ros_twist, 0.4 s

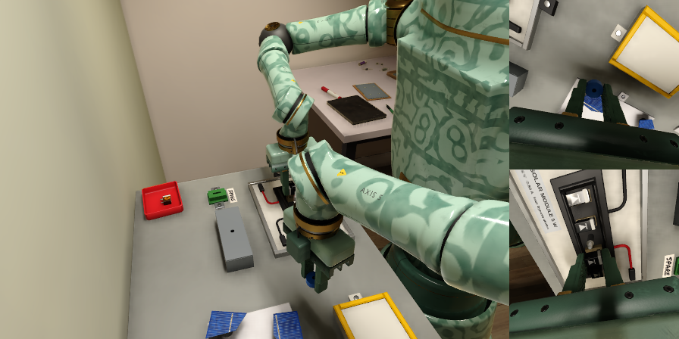R 391 -86 52, 0 -1 -100, 100 7 0, 24. L 431 202 93, 0 0 -100, -36 93 0, 25. Base. Camera 562 556 576, -11 -81 -57, -98 17 -6

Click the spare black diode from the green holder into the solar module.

right_twist: {linear: {x: 0.002, y: -0.001, z: -0.025}, angular: {x: 0.00, y: 0.00, z: 0.00}}
right_gripper: {position: 0.000}
left_twist: {linear: {x: 0.000, y: 0.000, z: 0.000}, angular: {x: 0.00, y: 0.00, z: 0.00}}
left_gripper: {position: 0.016}
cmd_vel: {linear: {x: 0.000, y: 0.000}, angular: {z: 0.000}}
